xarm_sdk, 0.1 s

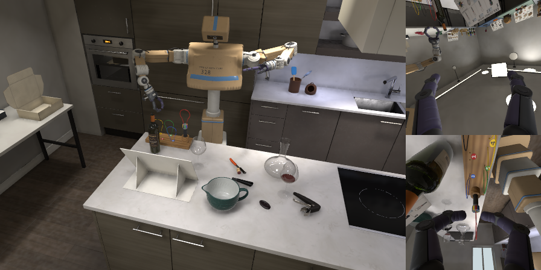R 378 -351 271, 9 50 -86, -98 19 1, 24, tips 0 -20 130, 0 20 131. L 329 246 559, 57 -82 -7, 81 54 20, 126, tips 0 75 146, 0 -74 147. Base. Camera 2128 49 1190, -84 -5 -53, -7 100 2
right.set_servo_cartesian([377.5, -351.0, 270.5, 179.1, 30.7, -101.7])
right.set_gripper_position(162)
right.move_thumb(0.0, -20.3, 129.6)
right.move_index(0.0, 20.3, 130.8)
left.set_servo_cartesian([328.8, 245.7, 559.3, 109.8, 77.9, 54.0])
left.set_gripper_position(850)
left.move_thumb(0.0, 74.6, 146.0)
left.move_index(0.0, -74.1, 146.5)
base.move(0.0, 0.0, 0.0)

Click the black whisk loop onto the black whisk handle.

right.set_servo_cartesian([373.6, -397.9, 245.2, 179.4, 30.3, -101.8])
right.set_gripper_position(163)
right.move_thumb(0.0, -20.2, 129.6)
right.move_index(0.0, 20.3, 131.2)
left.set_servo_cartesian([328.7, 245.7, 559.3, 109.7, 77.9, 53.9])
base.move(0.1, 0.1, 0.0)
